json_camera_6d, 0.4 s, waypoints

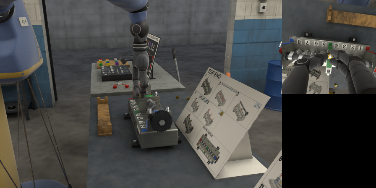R 2 -10 1089, 3 95 32, -21 -30 93, 4, tips 0 -14 176, 15 12 177, -15 13 177. Base. Camera 513, -2 -95 -31
{"arm": {"position": [0.002, -0.010, 1.089], "rotation": [-0.976, 0.097, -0.194, -0.215, -0.303, 0.929], "gripper": 0.004, "thumb": [0.000, -0.014, 0.176], "index": [0.015, 0.012, 0.177], "middle": [-0.015, 0.013, 0.177]}, "base": [0.000, 0.000, 0.000]}

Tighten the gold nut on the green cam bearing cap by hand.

{"arm": {"position": [-0.001, -0.010, 1.090], "rotation": [-0.849, -0.148, 0.507, 0.528, -0.279, 0.802], "gripper": 0.000, "thumb": [0.000, -0.007, 0.173], "index": [0.015, 0.008, 0.176], "middle": [-0.015, 0.010, 0.176]}, "base": [0.000, 0.000, 0.000]}
